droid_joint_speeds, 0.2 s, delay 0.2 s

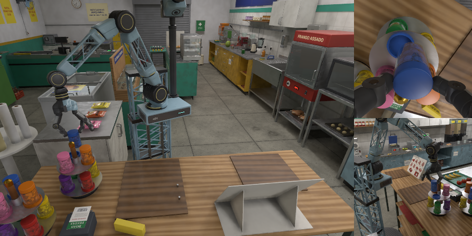R joints 75 19 1 108 12 53 -172, 261 -564 340, 16 4 -99, -1 100 3, 48, tips 0 -37 176, 30 99 175, 0 34 178, -30 94 176. Torso joints 650. Base. Camera 1375 -521 899, -79 42 -45, 47 88 0

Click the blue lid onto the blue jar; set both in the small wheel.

[0.00, 0.02, 0.00, -0.02, 0.00, 0.01, 0.00, 0.79, 0.000, 0.000, 0.000, 0.000, 0.000, 0.000, 0.000, 0.000, 0.000, 0.000, 0.000, 0.000, 0.000, 0.000, 0.000, 0.00]
